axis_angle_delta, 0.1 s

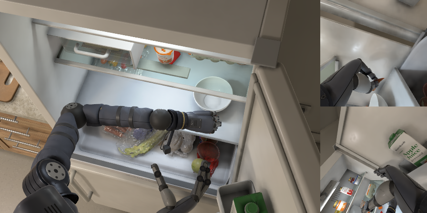R 396 12 1469, 43 90 10, 90 -42 -10, 96, tips 15 -12 123, 21 106 124, 4 106 125, -13 107 122, -28 104 102. L 639 227 1050, 64 13 -76, -57 75 -35, 0, tips 14 -37 125, 17 -49 125, 6 -44 67, -10 -41 60, -21 -40 54. Camera 265 -317 2444, 15 45 -88, 88 -47 -9

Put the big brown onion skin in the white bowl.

right position: 0.0 0.0 0.0
left position: 2.3 3.4 1.8; rotation: -0.52 -0.43 0.74 11.9; thumb: 0.2 -0.8 -0.2; index: 0.1 0.6 -0.2; middle: 0.0 0.0 -0.1; ring: -0.1 -0.1 -0.1; little: 0.0 -0.1 -0.1
